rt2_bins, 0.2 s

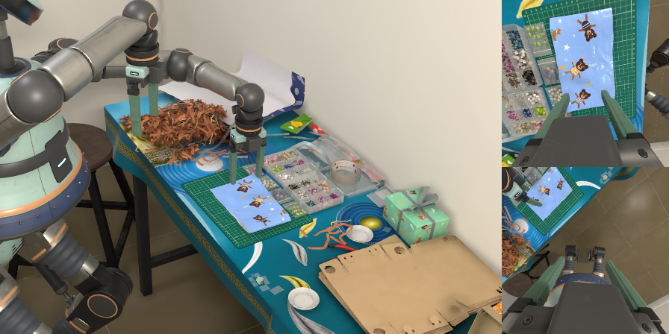R 348 13 1074, 0 0 -100, 0 -100 0, 80. L 510 250 810, -1 0 -100, -75 -67 1, 62. Camera 868 -1152 1808, -20 81 -56, 96 26 4

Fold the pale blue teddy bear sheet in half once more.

0 128 128 128 128 128 128 0 129 126 120 128 128 128 170
